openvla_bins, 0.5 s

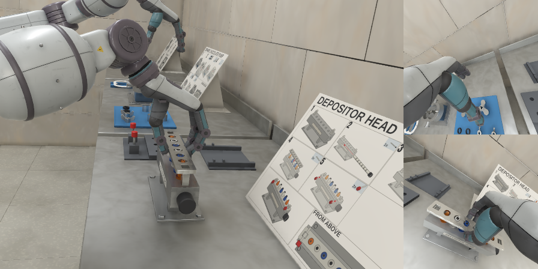R -54 25 831, -3 94 33, 98 -4 20, 34, tips 21 29 153, 33 83 155, 9 84 154. L -135 -312 1317, -9 95 29, -84 8 -53, 119, tips 21 13 152, 30 -130 154, 6 -130 154. Camera 399, 9 -95 -29

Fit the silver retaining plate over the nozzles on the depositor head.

127 136 130 128 128 128 41 128 128 128 128 128 128 128 128 128 128 128 128 128 128 128 255 128 128 128 128 128 128 128 128 128
